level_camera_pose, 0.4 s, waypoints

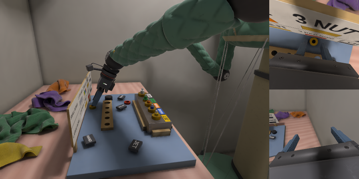R 115 23 1062, -91 37 18, 5 -34 94, 110. L -176 265 640, -46 88 -7, -17 0 99, 45. Camera 322, 0 31 95, 100 -1 0
R529506515409537518505466594110 L456566410454588493483500599045

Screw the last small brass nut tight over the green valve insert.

L454571409454588492483500599023
